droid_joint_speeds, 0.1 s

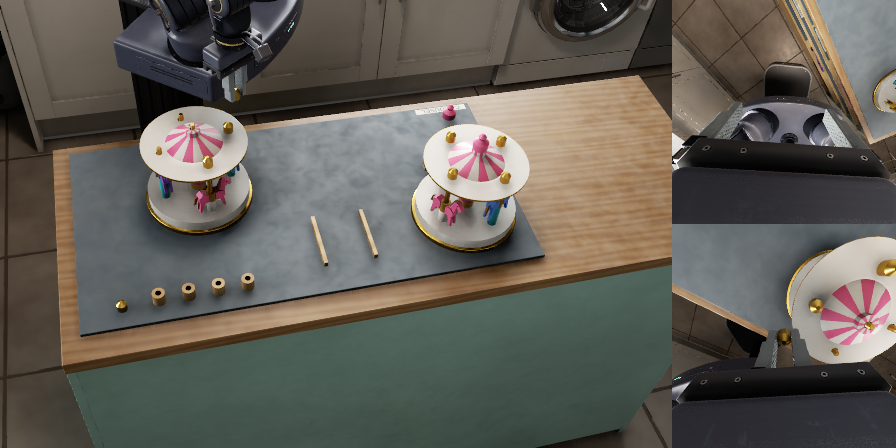R joints 32 -10 6 119 -19 63 -2, 277 -372 214, 0 0 -100, -28 -96 0, 18. L joints -54 9 -7 84 -13 102 46, 304 55 423, 0 0 -100, 0 -100 0, 110. Torso joints 584. Base. Camera 919 -1418 1276, -24 60 -76, 90 42 6

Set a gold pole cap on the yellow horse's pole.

[0.31, -0.26, -0.57, 0.01, 0.05, 0.03, -0.41, 1.00, 0.00, 0.00, 0.00, 0.00, 0.00, 0.00, 0.00, 0.00, 0.000, 0.000, 0.000, 0.00]
